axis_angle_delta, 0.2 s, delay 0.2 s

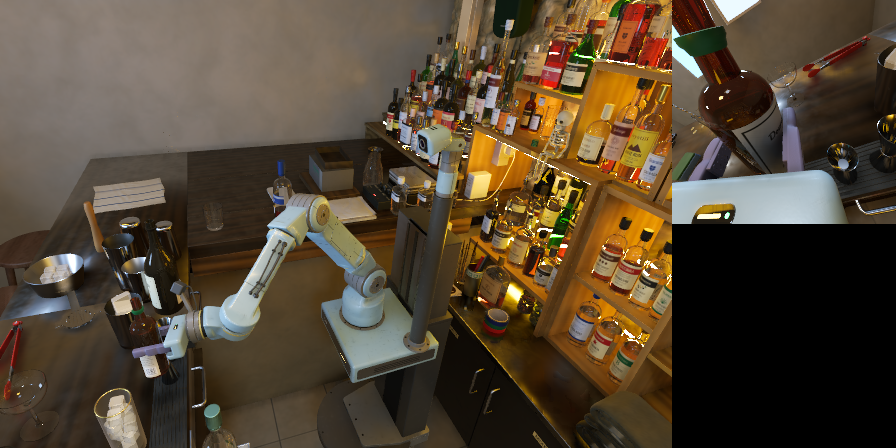R 702 262 1258, 98 -14 -12, -16 -97 -21, 51. Camera 548 964 1901, -31 -81 -50, -94 34 3

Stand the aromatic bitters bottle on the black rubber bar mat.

position: -0.1 1.3 -4.9; rotation: -0.95 -0.32 0.00 13.6; gripper: 4.3
